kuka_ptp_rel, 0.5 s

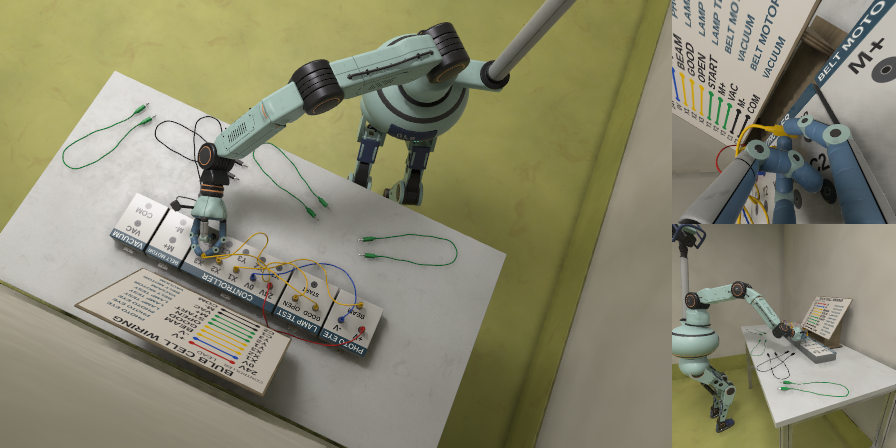R joints 59 68 65 104 60 53, 520 -549 79, 94 0 -33, -33 13 -94, 17, tips 0 27 99, 14 1 143, -7 4 142. Torso joints 269. Base. Camera 871 -331 1531, -31 8 -95, -9 99 11

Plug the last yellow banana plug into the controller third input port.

PTP_REL {A1 0.11, A2 0.06, A3 0.14, A4 0.02, A5 0.13, A6 -0.20}
GRIP(1.3)
